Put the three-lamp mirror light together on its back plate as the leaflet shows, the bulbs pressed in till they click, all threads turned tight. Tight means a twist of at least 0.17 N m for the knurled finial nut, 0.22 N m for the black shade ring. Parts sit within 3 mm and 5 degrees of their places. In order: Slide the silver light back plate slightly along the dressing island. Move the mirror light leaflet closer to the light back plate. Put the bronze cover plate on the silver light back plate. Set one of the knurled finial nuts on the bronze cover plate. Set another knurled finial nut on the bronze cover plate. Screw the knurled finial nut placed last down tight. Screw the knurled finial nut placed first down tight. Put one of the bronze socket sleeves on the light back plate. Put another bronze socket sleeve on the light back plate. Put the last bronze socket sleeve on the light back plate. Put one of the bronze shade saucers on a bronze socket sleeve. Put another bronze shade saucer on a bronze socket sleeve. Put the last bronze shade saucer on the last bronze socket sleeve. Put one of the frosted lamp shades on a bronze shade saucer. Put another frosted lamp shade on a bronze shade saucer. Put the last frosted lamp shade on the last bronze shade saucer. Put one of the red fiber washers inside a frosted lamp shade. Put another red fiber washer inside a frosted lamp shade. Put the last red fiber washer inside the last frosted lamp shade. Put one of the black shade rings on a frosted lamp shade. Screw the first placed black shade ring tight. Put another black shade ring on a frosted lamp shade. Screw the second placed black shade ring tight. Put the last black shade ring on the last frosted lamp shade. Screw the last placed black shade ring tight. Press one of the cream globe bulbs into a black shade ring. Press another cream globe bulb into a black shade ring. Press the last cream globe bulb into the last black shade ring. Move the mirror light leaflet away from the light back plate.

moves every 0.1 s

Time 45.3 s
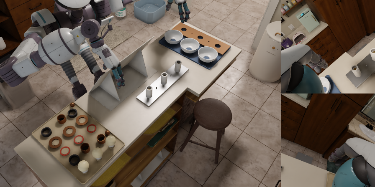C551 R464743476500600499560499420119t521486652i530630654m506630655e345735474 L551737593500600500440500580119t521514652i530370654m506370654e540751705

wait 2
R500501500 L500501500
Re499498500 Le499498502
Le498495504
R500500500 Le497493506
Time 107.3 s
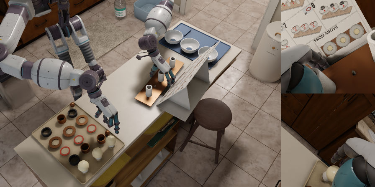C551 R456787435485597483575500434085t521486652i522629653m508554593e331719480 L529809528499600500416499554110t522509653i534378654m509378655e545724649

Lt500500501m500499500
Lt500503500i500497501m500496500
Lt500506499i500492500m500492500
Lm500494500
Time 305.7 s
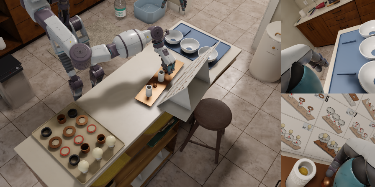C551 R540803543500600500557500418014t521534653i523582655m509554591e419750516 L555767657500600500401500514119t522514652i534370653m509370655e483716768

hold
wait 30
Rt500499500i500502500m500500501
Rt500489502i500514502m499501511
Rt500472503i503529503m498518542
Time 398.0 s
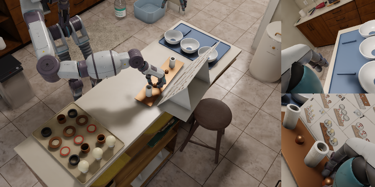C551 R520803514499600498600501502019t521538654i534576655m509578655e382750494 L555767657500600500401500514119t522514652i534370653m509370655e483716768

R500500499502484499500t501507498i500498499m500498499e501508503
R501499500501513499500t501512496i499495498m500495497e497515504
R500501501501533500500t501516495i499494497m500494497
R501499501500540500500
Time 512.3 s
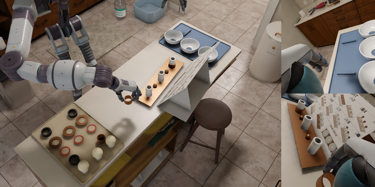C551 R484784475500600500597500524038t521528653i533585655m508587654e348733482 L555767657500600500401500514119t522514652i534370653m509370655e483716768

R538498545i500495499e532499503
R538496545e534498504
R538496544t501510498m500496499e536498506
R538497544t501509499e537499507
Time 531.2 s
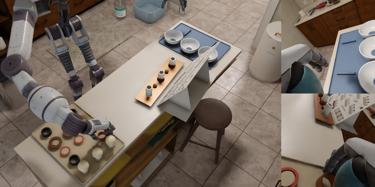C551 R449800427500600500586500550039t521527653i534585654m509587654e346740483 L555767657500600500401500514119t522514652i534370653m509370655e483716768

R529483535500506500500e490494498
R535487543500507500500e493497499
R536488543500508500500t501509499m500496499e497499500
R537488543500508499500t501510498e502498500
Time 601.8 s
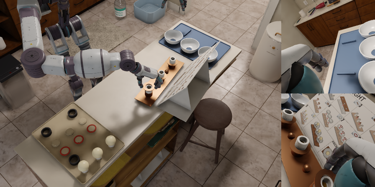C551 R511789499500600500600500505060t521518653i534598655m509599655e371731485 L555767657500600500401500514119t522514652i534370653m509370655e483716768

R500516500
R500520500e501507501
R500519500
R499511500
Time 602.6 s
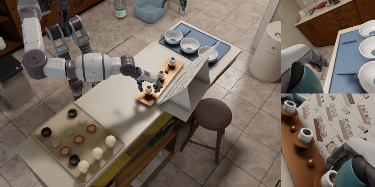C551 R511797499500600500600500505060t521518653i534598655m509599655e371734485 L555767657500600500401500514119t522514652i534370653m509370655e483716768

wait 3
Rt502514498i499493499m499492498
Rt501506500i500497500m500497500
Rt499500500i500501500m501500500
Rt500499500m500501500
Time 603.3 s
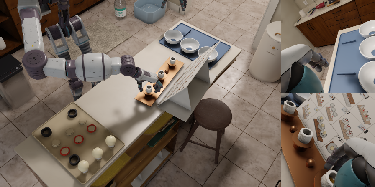C551 R511797499500600500600500505062t522517653i534599655m509599655e371734485 L555767657500600500401500514119t522514652i534370653m509370655e483716768

Ri500501500m500501500
Rt500499500i500501500m500501500
Rt500498500i500502500m500502500
Rt500495500i500505500m500506500
Rm500505500
Rm500502500
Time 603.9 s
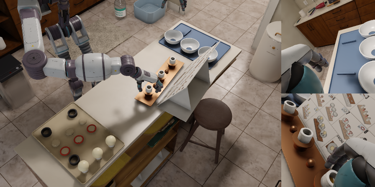C551 R511797499500600500600500505072t521512653i534604655m509605655e371734485 L555767657500600500401500514119t522514652i534370653m509370655e483716768

Rt500499500
hold
Rm500500499
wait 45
R500488500 L506502492
R498476499 L513504482
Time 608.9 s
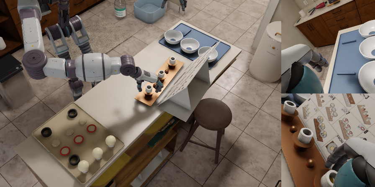C551 R510796499500600500600500505074t521511653i534605655m509605654e371734485 L555767656500600500401500514119t522514652i534370653m509370655e484716768

R491465492 L521507470
R482466484e481480493 L526510463e545497471
R470473476500503500500e469483491 L529511458e548498465
R462483470500507500500e460489491 L530510456e547497462
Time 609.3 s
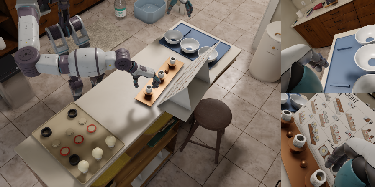C551 R504782493501600499600499504074t521511653i534605655m509605654e363726483 L565771642500600500401500514119t522514652i534370653m509370655e501714756

R456497468501508500500e455497492 L530511456e545497460
R456500467501508500500e455498495 L531509455
R457505467500507500500e456500497 L531510456
R458507468500507500500e457501499 L531510456
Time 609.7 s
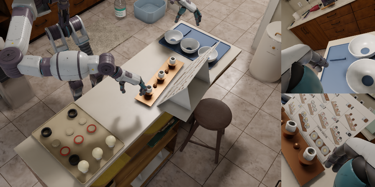C551 R488781482501600500600499493074t521511653i534605655m509605654e345726480 L576774626499600500401499514119t522514652i534370653m509370655e519713739

R457509468500507500500e458502500 L531512456
R457507468500507500500e459501502 L531510456
R457508468500506500500e460501503 L531510456
R457508468500506500500e463499504 L531509456
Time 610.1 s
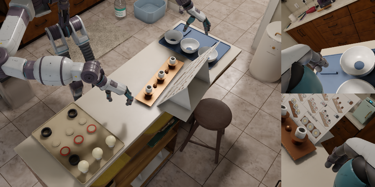C551 R470784469501600499599498484074t521511653i534605655m509605654e327726481 L589779608499600500401499514119t522514652i534370653m509370655e531712720

R457510467501507500500e462501506 L531511456
R458508467500507500500e464500507 L531511457
R457508467500507500500e466499507 L529511459
R457508468500506500500e467499508 L526510463
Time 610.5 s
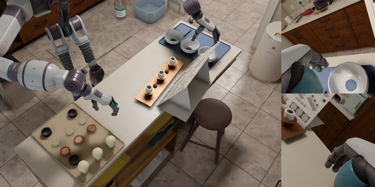C551 R450788454502600499596498473074t521511653i534605655m509605654e312726484 L603784587499600500401499514119t522514652i534370653m509370655e540712701

R460507470500506500500e470499508 L521506472
R464506473500506500500e474499508 L514503482
R472506480500504500500e482500506 L507503492
R481503487500503500500
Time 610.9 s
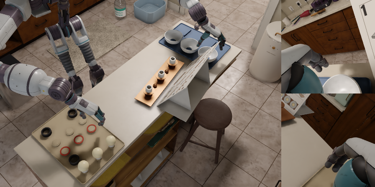C551 R436791444502600500594498466074t521511653i534605655m509605654e301726487 L609786579499600500401499514119t522514652i534370653m509370655e543712690

R491501494
hold
hold
hold
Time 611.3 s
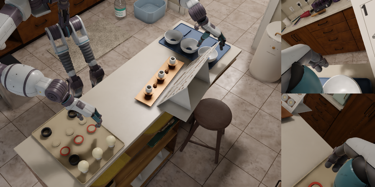C551 R433791441502600500594498465074t521511653i534605655m509605654e300726488 L609786579500600500401500514119t522514652i534370653m509370655e543712690

hold
hold
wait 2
Lt500502499i500498499m500499499
Lt500510496i499489494m500493496
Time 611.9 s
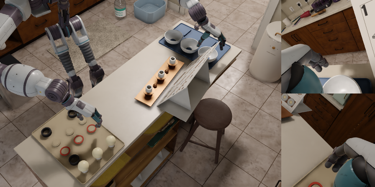C551 R433791441502600499594498465074t521511653i534605655m509605654e300726488 L609786579500600500401500514119t522514651i534370653m509370655e543712690

Lt498519491i497480488m499482489
Lt500525483i496476482m498480486
Lt498519485i497481483m497482485
Lt499511488m498489489
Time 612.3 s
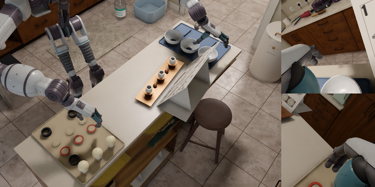C551 R433791441502600499594498465074t521511653i534605655m509605654e300726488 L609786579500600500401500514119t521542634i530343633m506347638e543712690

Lt500504494m499491492
Lt501502497
Lt501500499i500501500m500499500
L500501500t500496503i500504504m500505505
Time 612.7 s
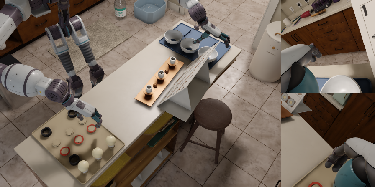C551 R433791441502600499594498465074t521511653i534605655m509605654e300726488 L609786579500600500401500514119t521544630i530341631m506341633e543712690

L500504500t500493507i500508507m500508508
L500506500t500490510i500510510m500510509
L500507500t500489509i500511510m500511509
L500506500t500488508i500511509m500506504
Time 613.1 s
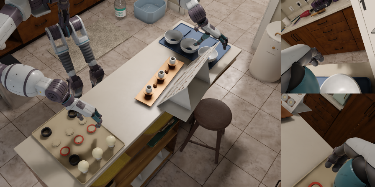C551 R433791441502600499594498465074t521511653i534605655m509605654e300726488 L609789579500600500401500514119t521532641i530353643m506354644e543713690

L500506500i500506504m500505504
L500506500i500504503m500504503
L499507500t500503499i500504501m500502501
L499507500t500497501i500511504m500505501
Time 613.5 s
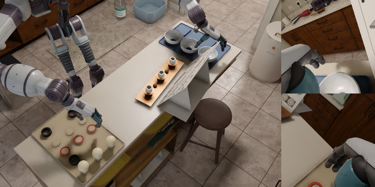C551 R433791441502600499594498465074t521511653i534605655m509605654e300726488 L609791579500600500401500514119t521526645i530359647m506358647e543714690

L500507500t500506496i501500500m500501501
L500506500t500502498i500497499
L500506500t500499500
L499506500t500488505i500505502m500503500
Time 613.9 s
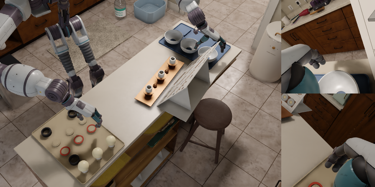C551 R433791441502600499594498465074t521511653i534605655m509605654e300726488 L609793579500600500401500514119t521527644i530360647m506359648e543715690

L500507500t500499501i500499500m499500500
L500508500t500499500i501500500m500501500
L500511500t500492503i500505502m500503501
L500515500t500501500i500498500m500499500
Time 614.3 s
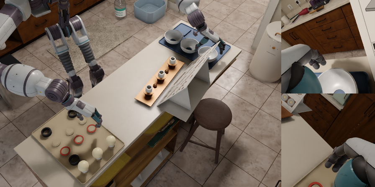C551 R433791441502600499594498465074t521511653i534605655m509605654e300726488 L609798579500600500401500514119t521519647i530364649m506362648e543716689

L500518500i500497499
L500514500500499500500
hold
hold
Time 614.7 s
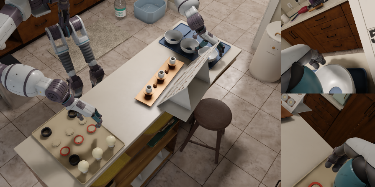C551 R433791441502600499594498465074t521511653i534605655m509605654e300726488 L609802579500600500401500514119t521524646i530360647m506359648e543717688

hold
hold
Lt500496503i500504503m500504503
Lt500492505i500507505m500507505
Lt500489506i500510506m500510506
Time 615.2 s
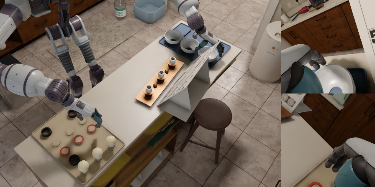C551 R433791441502600499594498465074t521511653i534605655m509605654e300726488 L609802579500600500401500514119t521521648i530362650m506362651e543717688

Lt500489505i500511505m500511504
Lt500498501i500512503m500511502
Lt501498501i500502501m500504500
Lt501491503i499503501m500498500
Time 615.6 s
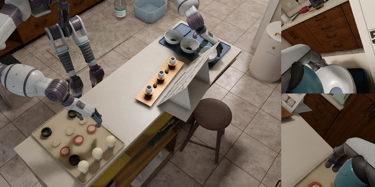C551 R433791441502600499594498465074t521511653i534605655m509605654e300726488 L609802579500600500401500514119t521518650i530371654m506374655e543717688

Lt500483505i499505502m500498500
Lt500481505i499510503m500502500
Li500510503
Li500511503
hold
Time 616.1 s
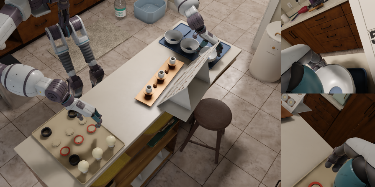C551 R433791441502600499594498465074t521511653i534605655m509605654e300726488 L608802579500600500401500514119t521515651i530369653m506373654e543717688

hold
L500489500
L500475500e499490506
L498458500e499485507
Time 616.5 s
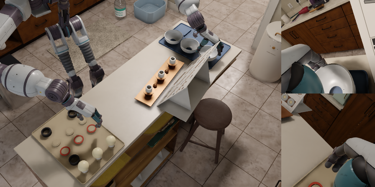C551 R433791441502600500594498465074t521511653i534605655m509605654e300726488 L609798579500600500401500513119t521514652i530369653m506372654e543716689

L494449500
L489445501500501500500
L482449502501503500500
L470460504501505500500
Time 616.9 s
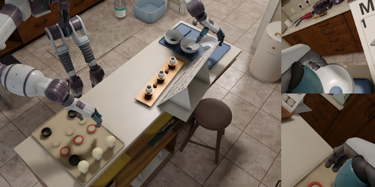C551 R433791441502600500594498465074t521511653i534605655m509605654e300726488 L604777579501600500401501515119t521514652i530369653m506372654e542711694

L458473502500507500500
L450488496500508501500e496495513
L447498487501507501500e499496503
R500500499 L449504476501508501500e503498490
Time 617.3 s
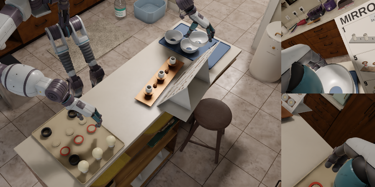C551 R433791442502600500594498465074t521511653i534605655m509605654e300727488 L588769579501600499403501524119t521514652i530369653m506372654e540709700

L453505467501509501500t501486504m500504501e506499481
L456507463501510501500e508500474
L458504460500511501500e507500472
L460502459500510501500e507498468
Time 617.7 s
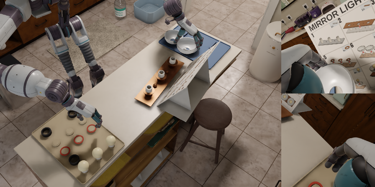C551 R433792441502600500594498465074t521511653i534605655m509605654e300727488 L569771566501600501407501536119t521515651i530369653m506372655e543709690

L462503458500509501500e507498464
L463508458500509501500e507501461
L464504456499509500500e506500462
L464503456499508500500e504499458
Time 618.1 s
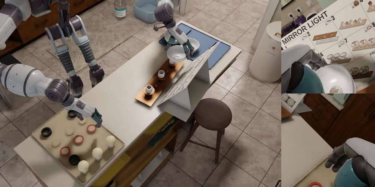C551 R433791441502600499594498465074t521511653i534605655m509605654e300726488 L553773549500600500412500548119t521515651i530369653m506372655e545708675

L463503457500508500500e503500457
L464502457500508500500e501499456
L464506458500509500500e500502457
L464503456499509500500e498501457
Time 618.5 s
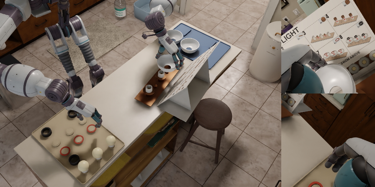C551 R433791441502600499594498465074t521511653i534605655m509605654e300726488 L536775529500600501420500560119t521515651i530369653m506372655e546708656

L464504456499508500500e496501455
L464503456499508500500e494501455
L464503457500508500500e492502455
L465504460500508500500e491503458
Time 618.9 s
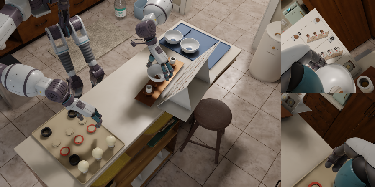C551 R433791441502600499594498465074t521511653i534605655m509605654e300726488 L521776511500600501427500568119t521515651i530369653m506372655e543709637

L469504463500507500500e491502462
L477503472499506500500e492502471
L485501481499504500500e495502483
L492499492e498501494
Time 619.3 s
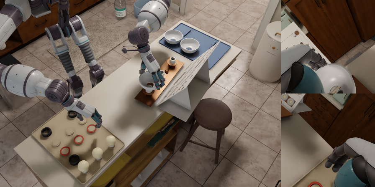C551 R433791441502600500594498465074t521511653i534605655m509605654e300726488 L511777499501600501433500574119t521515651i530369653m506372655e540709624

Le499501498
hold
L501500500
Lt499486504
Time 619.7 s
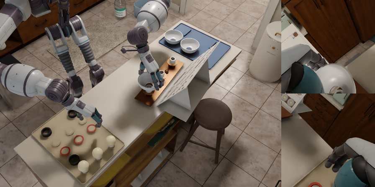C551 R433791441502600499594498465074t521511653i534605655m509605654e300726488 L510778499501600500434500575119t521515651i530369653m506373655e540710624

hold
L500501500
L500506502
L500510502
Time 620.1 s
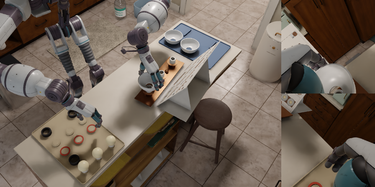C551 R433791441502600499594498465074t521511653i534605655m509605654e300726488 L510779499501600500434500575119t520515651i530369653m506372655e540710624

L500511502500500501500
L500511500
L500512500
L500514500
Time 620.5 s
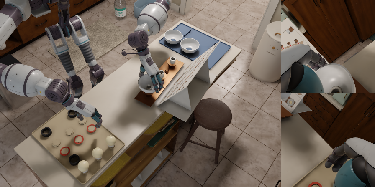C551 R433791441502600499594498465074t521511653i534605655m509605654e300726488 L510784499500600500434500575119t520515651i530369653m506372655e540713624

L500516500e500505499
L500514500
L500507500t501486504
hold
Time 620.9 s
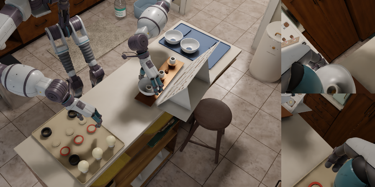C551 R433791441502600500594498465074t521511653i534605655m509605654e300726488 L510788499500600500434500575119t520515651i530370653m506373655e540715624

hold
hold
L500502500t501493502i500505501m500502500
Lt499500500i500501500m500501500
Lt500501500i500499500m500499500
